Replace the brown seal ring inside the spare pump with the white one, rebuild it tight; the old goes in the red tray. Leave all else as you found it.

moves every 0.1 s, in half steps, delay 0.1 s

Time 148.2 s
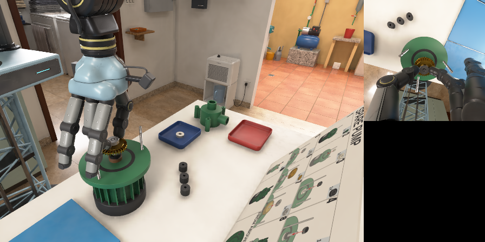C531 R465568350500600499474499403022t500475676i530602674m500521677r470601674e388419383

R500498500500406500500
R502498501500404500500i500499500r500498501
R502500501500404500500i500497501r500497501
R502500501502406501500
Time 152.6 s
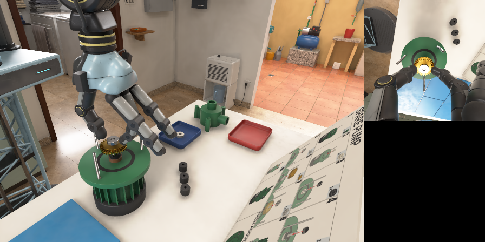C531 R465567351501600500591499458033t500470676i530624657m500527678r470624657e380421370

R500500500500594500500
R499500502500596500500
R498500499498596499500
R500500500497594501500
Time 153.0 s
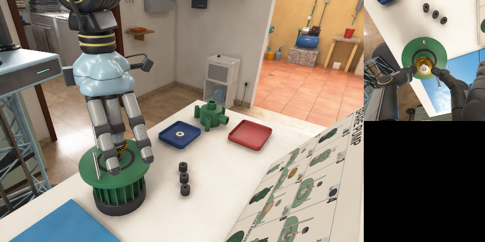C531 R465567350501600500543500410033t500470676i530625657m500527678r470624657e383420376

R500500500499594502500e513498524
R500500500500594500500
R499500497500596500500
R499498502498596499500
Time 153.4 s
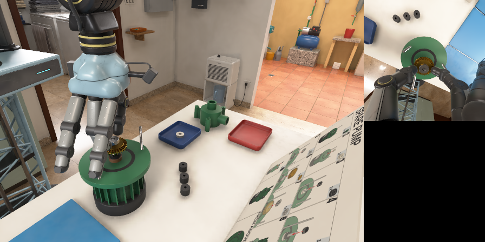C531 R465567350500600500475500403033t500470676i530625657m500527678r470624657e386419382

R499498502497594501500
R500500500499594502500
R500502500500596500500e516500518
R500506500500596500500
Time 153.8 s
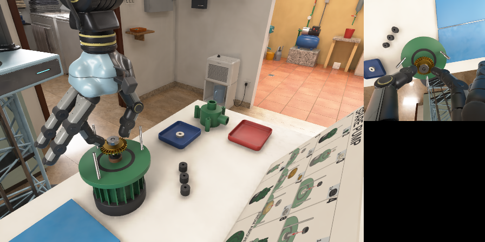C531 R465567350499600500418499442033t500470676i530625657m500527678r470624657e390419388

R497508501500582500500
R499506502499548502500
hold
hold
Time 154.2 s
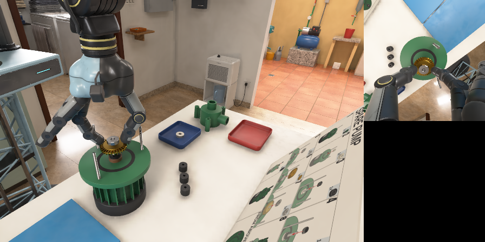C531 R465568351499600500401499487033t500470676i530625657m500527678r470624657e393419391

hold
Rt500504500m500497500
Rt500506500m500495500
Rt500506500m500495500
Rt500506500m500495500
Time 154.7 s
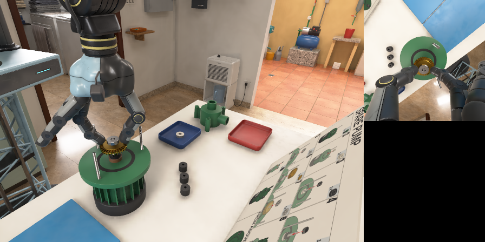C531 R465568351499600500401499486027t500473677i530625657m500524678r470624657e393419392

R500500500t500501499m500495500
Rt500503499m500498500
Rt500507497i500497502m500492497r500498502
Rt500512496i500493506m500486494r500493506
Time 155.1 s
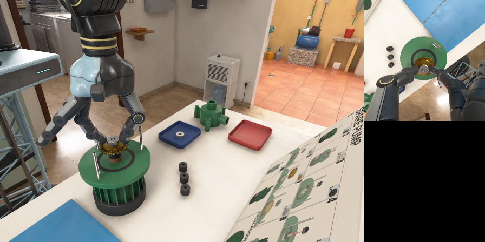C531 R465568351499600500401499486024t500474677i530625657m500521679r470624657e393419392

R500500500500490500500t500515495i500493506m500482493
R499500497500454500500i500492506m500483493r500492506
R499498497500420500500t500511497i500492506m500489496r500492506
R499498497500406500500t500509497i500492506m500490497r500492506e482500472
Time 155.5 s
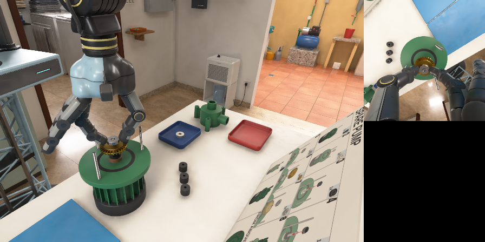C531 R465568351499600500406499465023t500475676i530616664m500520678r470616664e392419391

R501500498500404500500t500511496i500492505m500488495r500492505
R501500498500404500500t500512496i500492505m500486495r500492505
R501498498500404500500t500514495i500492505m500483493r500492505
R501498498500404500500i500492505r500492505
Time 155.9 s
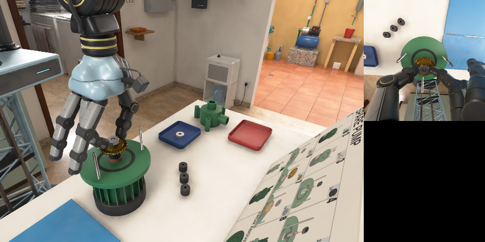C531 R465568351500600499451499413023t500475676i530606670m500521678r470607670e389419385

R501500498500404500500i500492504r500493504
R503500499500404500500i500495502e483504466
R503498499500404500500
R503498499503406499500i500497501r500498501
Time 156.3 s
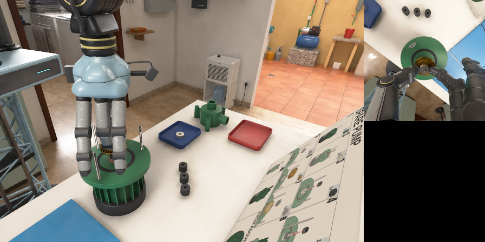C531 R465568350500600499518499402022t500475676i530598675m500520678r470599675e386419380

R503500499501406498500
R502500501500404500500
R502498501500404500500
R502500501500404500500e482510463
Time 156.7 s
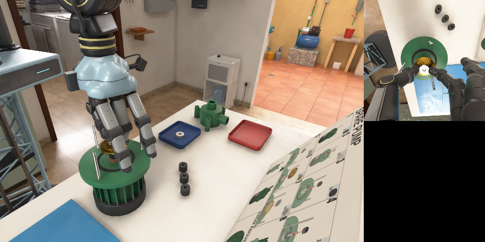C531 R465568350500600500577500436022t500475676i530595676m500520678r470598675e383421373

R502500501501404498500
R502500501501404498500
R501500503501402498500
R501500503501400498500
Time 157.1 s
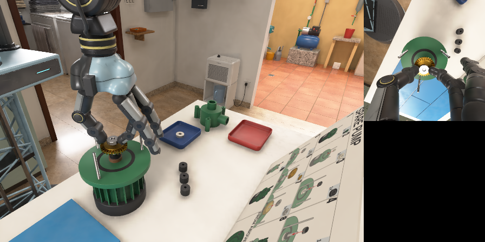C531 R465568350500600500600500501022t500475676i530595676m500520678r470598675e379423365

R501500503501400498500e478520452
R501500503500400500500
R499500502500400500500
R499500502503400499500
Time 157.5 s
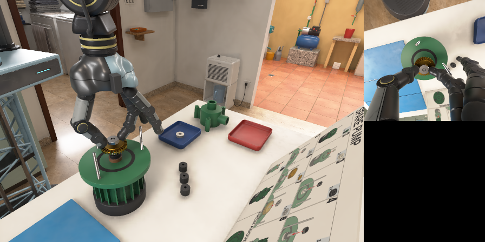C531 R465568351500600500574500568022t500475676i530595676m500520678r470598675e375426357

R499500502503400499500e475532444
R499500502502398501500
R499500502502398501500
R499500502503400499500
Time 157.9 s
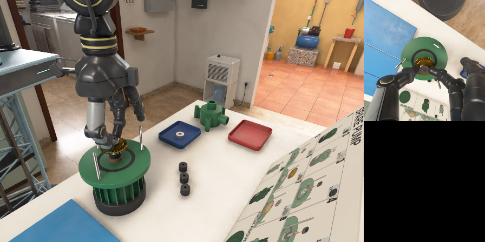C531 R465568351499600500508500600022t500475676i530595676m500520678r470598675e371432346

R498500499503400499500e478542443
R498500499500418500500
R500500500500458500500
R498500499
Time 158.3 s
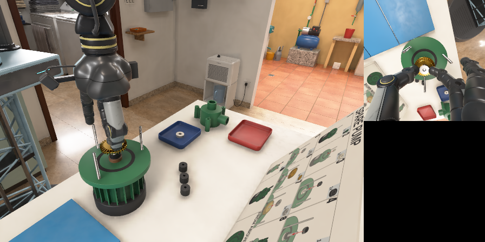C531 R465568351500600500448500585022t500475676i530595676m500521678r470598675e367439336

R498500499502500501500
hold
hold
Rt500507498m500490497
Rt500501500m500499500
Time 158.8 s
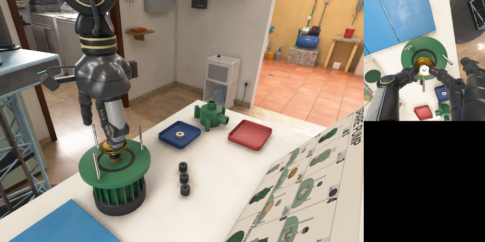C531 R465568351500600500446500584022t500475676i530595676m500521678r470598675e366440335

R498500499502502501500t500499500m500501500
R500498500500508500500
R500496500500540500500t500499500m500501500
R501492503500574500500t500498500e512470536
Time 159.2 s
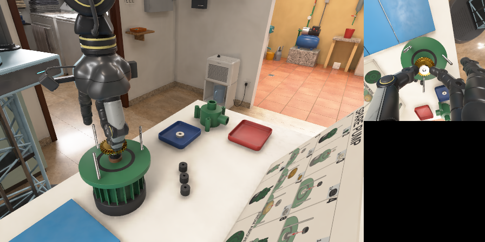C531 R465568351500600501448499586025t500474676i530595676m500523678r470598675e366440336

R501492503500592500500t500496500m500503500e515466544
R500498500500596500500i500508496m500504500r500508496
R500500500500596500500i500516491r500516491
R500498500500596500500i500517490r500516490
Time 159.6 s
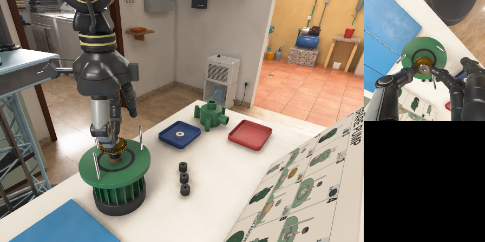C531 R465567351500600501506499600030t500472676i530596675m500525678r470599675e369433344

R500498500500596500500i500516490r500511492
R501500498500596500500i500512491r500505496e520478542
R500500500499596502500i500510492r500506495
R500498500500596500500i500508494r500514488
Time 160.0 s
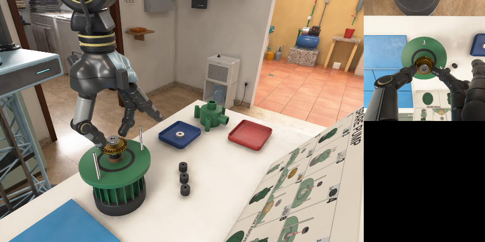C531 R465567351501600501570499572033t500471676i530617663m500527678r470612668e373427355

R500498500500596500500r500513489
R498500499500596500500
R501500498500596500500r500507493e516488536
R500500500499596502500r500504496
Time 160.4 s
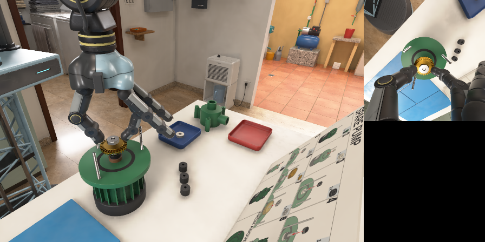C531 R465567351501600501600499509033t500470676i530625657m500527678r470621660e378423364

R500498500499596502500r500504496
R500500500498596499500
R500500500498596499500e514490531
R498500499500596500500
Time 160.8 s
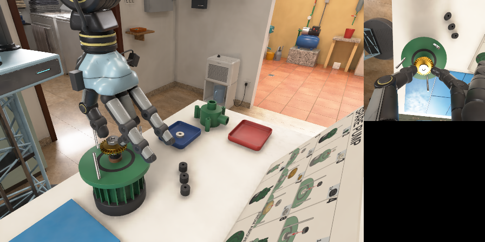C531 R466567350501600500582499442033t500470676i530624658m500527678r470622660e381421372

R498498499500596500500
R499500502500594500500
R499500502497594501500
R500500500497596501500
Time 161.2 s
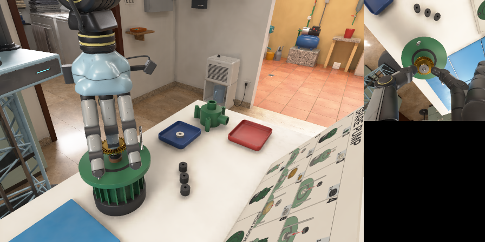C531 R465566350501600500525500403033t500470676i530624658m500527678r470622659e384419378

R500500500500596500500e511498523
R500498500500596500500
R498500499500596500500
R500500500497596501500
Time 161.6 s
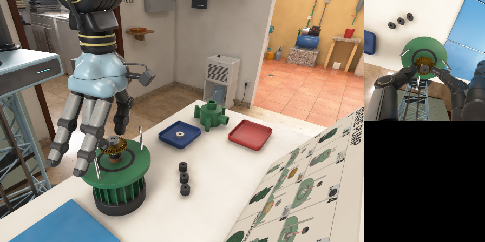C531 R465567350500600500457500410033t500470676i530624658m500527678r470622659e387419384

R499500502497596501500
R500500500500596500500e512500521
R500504500500596500500
R500508500499590502500
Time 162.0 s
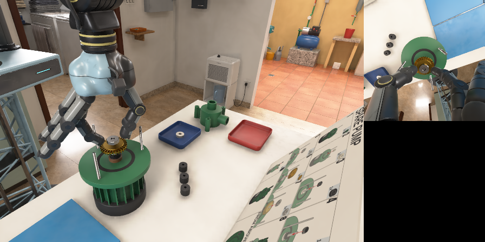C531 R465567351500600500408500460033t500470676i530624658m500527678r470622659e391418390

R501506503499556502500
R499502502500520500500
hold
hold
